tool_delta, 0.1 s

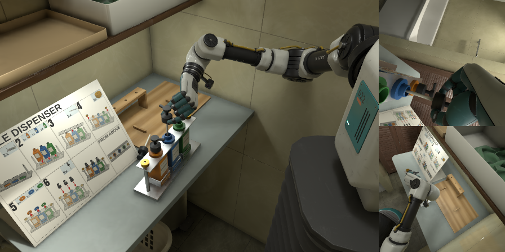R -63 594 770, -76 52 -39, 45 0 -89, 16, tips 15 25 124, 15 67 125, 7 45 62, -10 42 56, -22 42 51. Base. Camera 808, 0 63 77, 100 0 0

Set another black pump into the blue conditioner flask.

R521501513500500500485t501514496i502486496m500500500r500500500l501499501 B500500500
